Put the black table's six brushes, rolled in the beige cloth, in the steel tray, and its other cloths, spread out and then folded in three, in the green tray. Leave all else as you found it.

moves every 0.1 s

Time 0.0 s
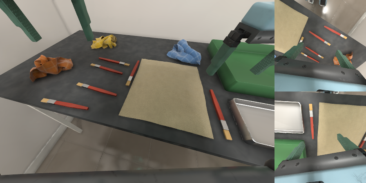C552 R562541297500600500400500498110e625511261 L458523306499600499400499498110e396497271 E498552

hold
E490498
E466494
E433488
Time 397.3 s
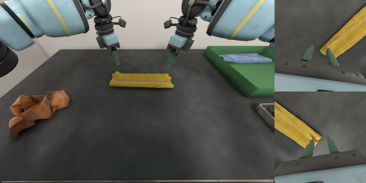C549 R539564347488599500568508572041e593519286 L474563352512599499552492415041e421518292 E500549

R500501494498516501500 L499501492497482499500
R500502493498516502500 L498502491497481498500
R500501492497517502500 L498501491497481498500
R500501492497517501500 L499501490497482499500
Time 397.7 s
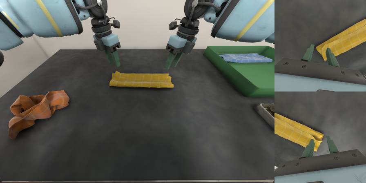C549 R539565343486599500584512552041e596519285 L473564348515599498574488434041e416516290 E500549

R499501492498516501500 L499501490497482499500
R500501492498515501500 L499501490497482499500
R500501492497515501500 L499501490497482499500
R499501493497514502500e506497496 L499501490498483499500
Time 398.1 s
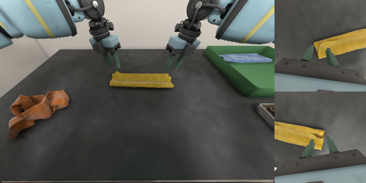C549 R539565340484599500594515530041e599518283 L473564344516599498589485457041e411515289 E500549

R500501493498514502500e507495495 L498501490498484499500
R500501493498513501500 L499501491498486499500
R500502493498512501500 L499502491498487499500
R500501494498510501500 L500501492498488499500
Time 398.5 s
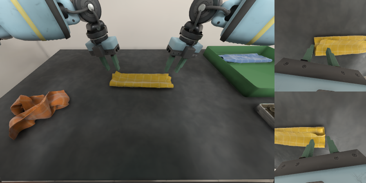C549 R539566337482598500598518510041e602517281 L472565340518598500596482479041e407514287 E500549

R500501495499509500503 L499501493498489499503
R500500496499507500500 L499500494498491499500
R500500496499506501500 L500500495499493499500
R500501498499504501500 L500501497499495500500
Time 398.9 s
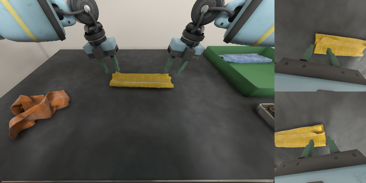C549 R539566335481598501598519498044e604517280 L472565337519598500598481493044e404514285 E500549

R500501499499502500500 L500501498499497500500
R500501499500501500500 L500500499
hold
hold
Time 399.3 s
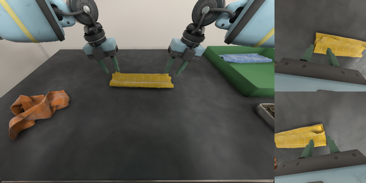C549 R539566334481598501598519496044e604517280 L472565336519598500598481496044e404514285 E500549

hold
R499503500500500499500 L500503500
R498506500 L500507498500499501500
R498511499500499498500 L499512497500499502500
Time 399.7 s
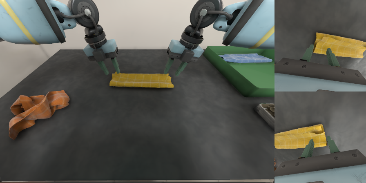C549 R538568334482598501598518496044e604517280 L472567336518598500598482497044e404514285 E500549

R498514498500499498500 L499514497500499502500
R497514499500499498500 L500514498500499502500
R498513499 L500513498
R499512499 L500512499
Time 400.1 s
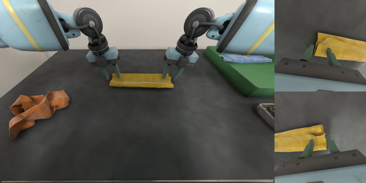C549 R537574334484599501599516498044e603519281 L471573335516599500599484497044e403516286 E500549

R500510500 L500510500
R500508501 L500509500
R500507500 L500508500
R500506500 L500506500e500498499
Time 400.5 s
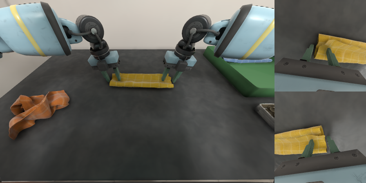C549 R537578334484599501599516498044e603521282 L471577335516599500599484497044e403518286 E500549

R500504500 L500504500e501496499
R500502500
hold
hold
R500502500499500500495 L500502500500500500495
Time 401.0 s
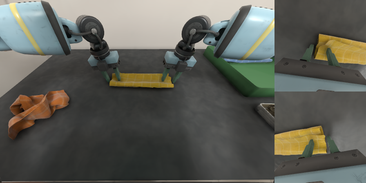C549 R537578334484599501599516498044e603522282 L471577335516599500599484497044e404516286 E500549

hold
R500501500500500500500 L501502500
hold
R500501500500500500494 L501502500500500500495
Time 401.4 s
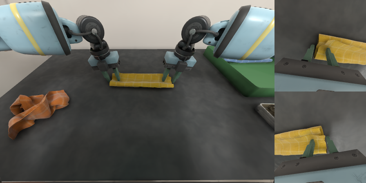C549 R537578334485599500599515498039e603522282 L471577335516599500599484497039e404516286 E500549

hold
hold
hold
R500501500500500500496 L500502500500500499495
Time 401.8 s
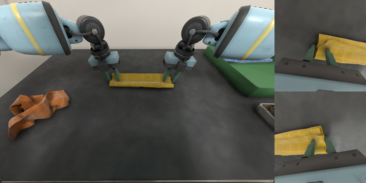C549 R537578334485599500599515498029e603522282 L471577335515599500599485497029e404516286 E500549

hold
L500502500
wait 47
R500501500500500500495 L500502500500500500494
hold
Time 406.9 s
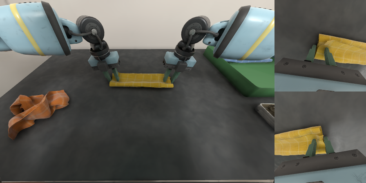C549 R537578334485599500599515498024e603522282 L471577335516599500599484497029e403516286 E500549

R500501501
hold
hold
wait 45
R500501500500500501495 L500502500500500500495
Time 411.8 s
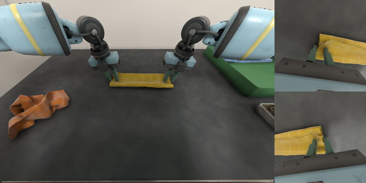C549 R537578334485599500599515498024e603522282 L471577335516599500599484497022e404516286 E500549

hold
hold
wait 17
R500501501500500500494 L501502500500500500495
hold
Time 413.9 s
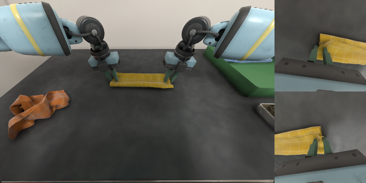C549 R538578334484599500599516498016e604522282 L471577335515599501599485497017e404516286 E500549

hold
R500501500
R500501500500500500493 L500501500500500499493
R500501500500500500493 L500501500500500499493
